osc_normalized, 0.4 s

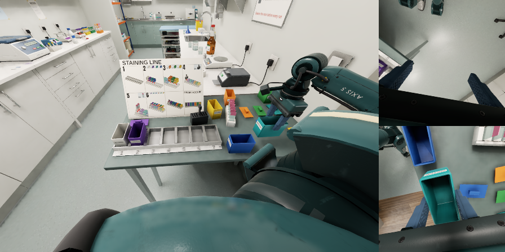R 212 -520 134, 2 0 -100, 87 -50 2, 49. L 345 233 282, 0 0 -100, 0 100 0, 110. Base. Head -34 45. Camera 96 -46 469, 59 -40 -70, -57 -82 0

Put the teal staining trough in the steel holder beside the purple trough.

[0.314, 0.427, 0.069, 0.000, 0.006, 0.427, 0.21, 0.000, 0.000, 0.000, 0.000, 0.000, 0.000, -1.00, 0.000, 0.000, 0.000, 0.000, 0.000]
